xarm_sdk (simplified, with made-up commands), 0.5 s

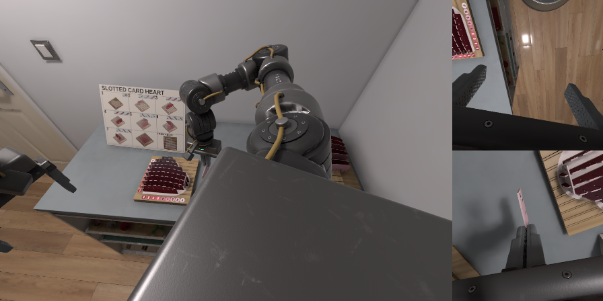R 333 -440 151, 0 0 -100, 99 14 0, 1. L 454 -56 393, 0 0 -100, 0 100 0, 110. Base. Head -66 49. Camera 83 -72 730, 27 -60 -75, -91 -41 0
right.set_servo_cartesian([332.8, -440.4, 150.6, -179.9, 0.0, 98.2])
right.set_gripper_position(11)
left.set_servo_cartesian([453.7, -56.3, 393.3, 179.9, 0.0, -180.0])
left.set_gripper_position(850)
base.move(0.0, 0.0, 0.0)
head.move(-65.5, 49.0)

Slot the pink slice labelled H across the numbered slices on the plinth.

right.set_servo_cartesian([432.8, -388.7, 151.7, -180.2, 0.4, 109.5])
right.set_gripper_position(0)
left.set_servo_cartesian([453.8, -56.0, 393.7, 180.0, -0.1, -180.0])
base.move(0.0, -0.1, 0.0)
